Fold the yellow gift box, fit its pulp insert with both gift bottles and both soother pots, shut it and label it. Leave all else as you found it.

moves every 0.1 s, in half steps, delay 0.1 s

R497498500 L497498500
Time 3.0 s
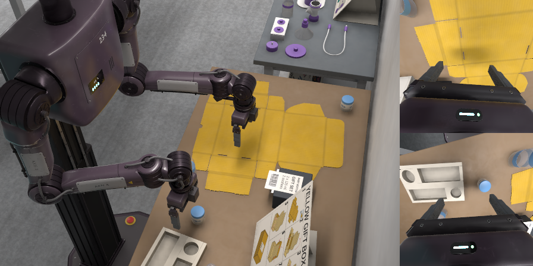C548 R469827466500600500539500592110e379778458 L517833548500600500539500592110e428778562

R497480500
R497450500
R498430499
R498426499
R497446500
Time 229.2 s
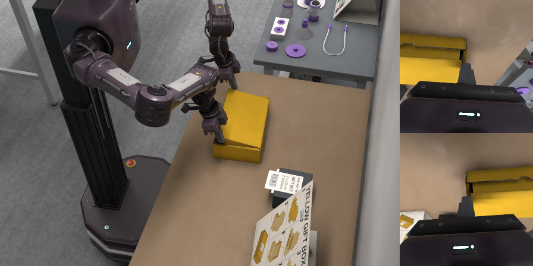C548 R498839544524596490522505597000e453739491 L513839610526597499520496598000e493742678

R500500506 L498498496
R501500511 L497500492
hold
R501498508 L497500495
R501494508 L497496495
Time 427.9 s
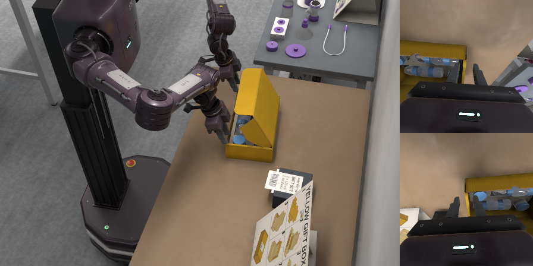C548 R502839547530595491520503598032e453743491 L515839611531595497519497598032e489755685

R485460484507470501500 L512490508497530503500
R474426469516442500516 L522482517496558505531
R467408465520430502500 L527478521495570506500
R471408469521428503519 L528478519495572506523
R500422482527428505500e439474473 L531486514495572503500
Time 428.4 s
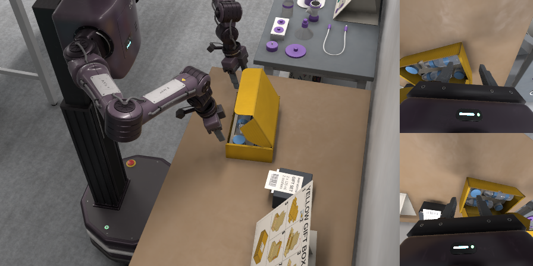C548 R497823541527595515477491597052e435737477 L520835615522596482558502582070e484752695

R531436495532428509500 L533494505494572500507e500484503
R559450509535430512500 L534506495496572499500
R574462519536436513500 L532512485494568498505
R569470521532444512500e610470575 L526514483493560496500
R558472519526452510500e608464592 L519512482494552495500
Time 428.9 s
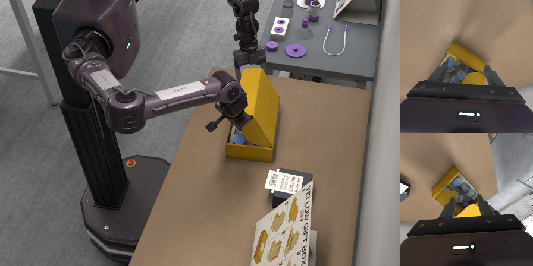C548 R510809541496585553428461557052e438732479 L529836614505595468596504528087e484749695

R552472519525458508500e608474613 L516512482494546495503
R551482539523462507500 L516522482494546495500
R554494563522466506500 L519538482494548495500
R541510584513478503500 L515536486495534496500
R525522593 L504522495
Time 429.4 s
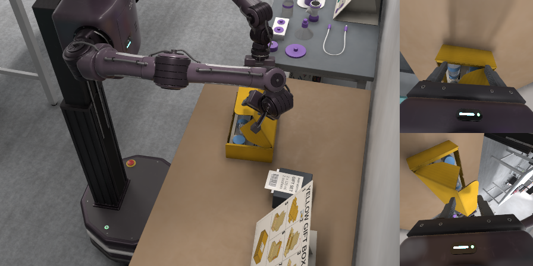C548 R525805552468571563417447518052e466727511 L535843608493593463599501483090e489750685

R508530579 L494512500
R501530557 L493510499
R501522530 L496508499
L496508499
L496508499503500500500
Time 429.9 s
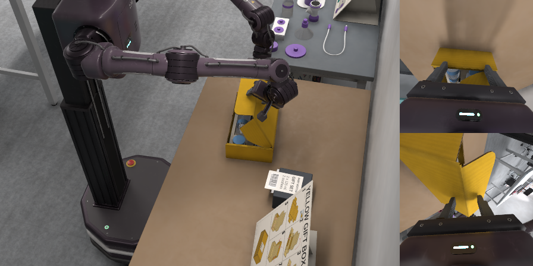C548 R529811568467571563417447516052e471735524 L535846608493592462598500481089e490752683

R496500499
hold
hold
R494504498498500496500 L496510499
R491508498495498493500 L496512499
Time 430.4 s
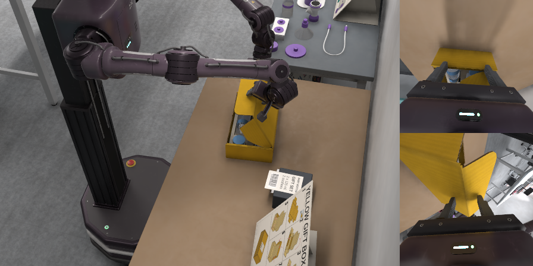C548 R529812569468571563417448517052e471735524 L535846608493592463598500481089e490752682

R487512499492496488500
R482514503489496482500 L496514499
R477516502486496480500
R475518502482494479500
R473522503477494477500
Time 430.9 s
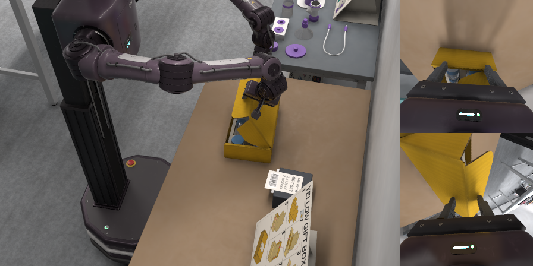C548 R525815569478581554409463518052e468733514 L535846608492592462598500480090e490752682

R475522505473494476500
R472528508467494477500
R471534509466494475500
R473536506472496468500
R482530503484498457500
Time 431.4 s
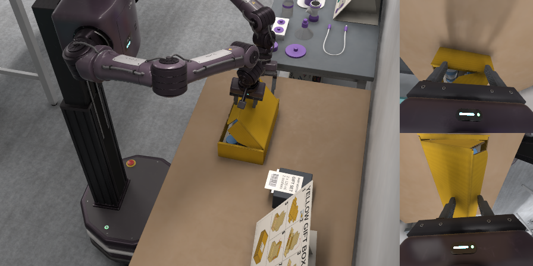C548 R519821570498596528402492519052e464729508 L535846608491592462598501481090e491752681

R486528501490500451500e476504460
R487528499491500450500e481506470
R490526499491500450500
R493526499491500450500
R498526499491500452500
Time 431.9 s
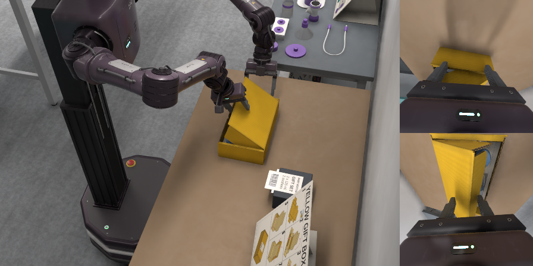C548 R515829571541589518409538518052e459731499 L535846608491592462598501481090e491752681

R498524499491500455500e503526500
R500518500493500459500
R499516502493500465500e506530502
R500518500494500471500e504536501
R497520500494500476500e506532505
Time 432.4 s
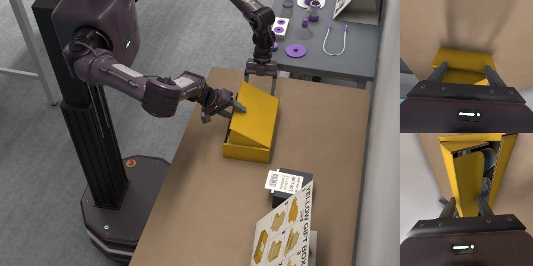C548 R514834571571569513430570514052e459738497 L535846608491592462598501481090e491752681

R496518499496500483500e506524508
R496516499498500490500e506518511 Le498502499
R497512497498500496500e503512508
Re502504504
hold
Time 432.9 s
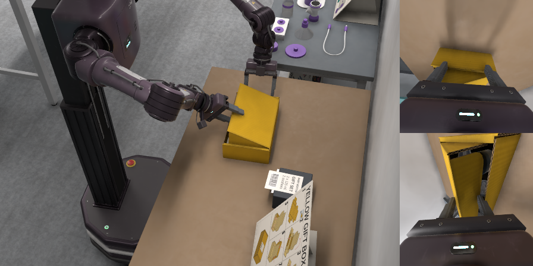C548 R513838571578561511438577512053e460744499 L535846608491592462598501481090e491752681

hold
R496500502502504513500
R487498502506508527500
R482496503509506535500
R479496503508502539500
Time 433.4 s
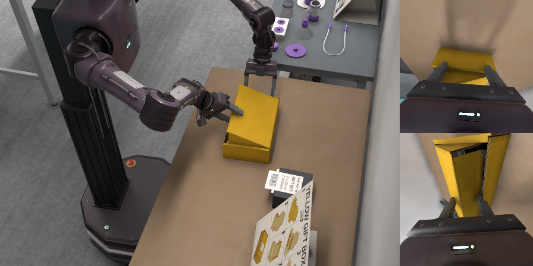C548 R512838572570571510429568517053e456749495 L535846608491592462598502481090e491752681

R476496503510500543500e499494502
R473496506510500549500
R473494506511500552500
R473492506512500553500 L496504505501500496460
R479492506514500554500 L489470509504500495460
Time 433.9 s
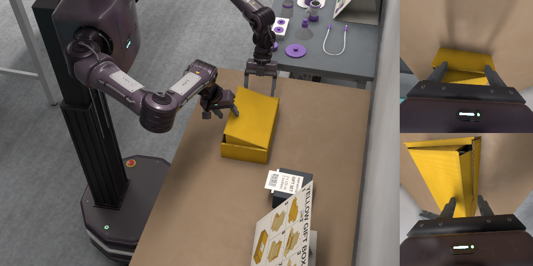C548 R505837573534592518407530522052e455748494 L535846608491592462598502481090e491752681

R483492504512500550500 L478430510510502495460
R486492504508500531500 L457414494517504493500
L435430475524506494500
L429460448525504495460e528470447
R498500496500500500500 L436488431522502496460
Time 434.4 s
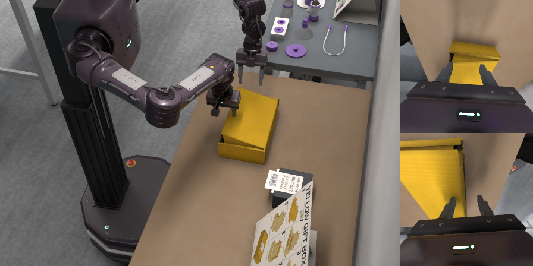C548 R502835574506597525403500523052e458748497 L525830606495597476597499478057e490744685

L457512443517500496460
L476524466510500498465
L488518489
hold
hold
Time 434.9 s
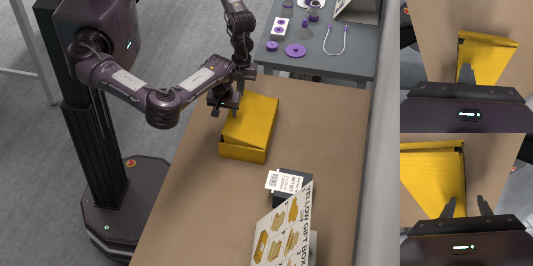C548 R503835573506597525403500523052e458748497 L517833595497599486597500477000e495743671

hold
L494500500500506500500
L494504500500510500500
R496498502500506500500 L494508500500508500500
R492498503500510500500 L496510502
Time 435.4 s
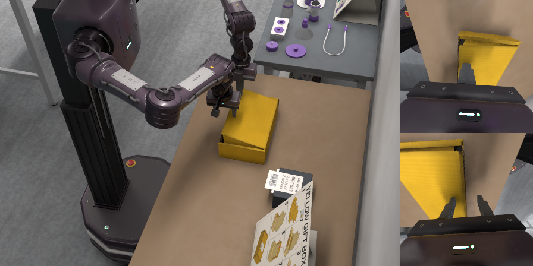C548 R503835573506597525403500524052e458748497 L516834595496599486596500473000e495743672

R486498504 L496508502
R486502504500502500500 L496508502
R489514504e503504505 L494516500
R492524501e503506505 L494522500
R494524500 L497522500
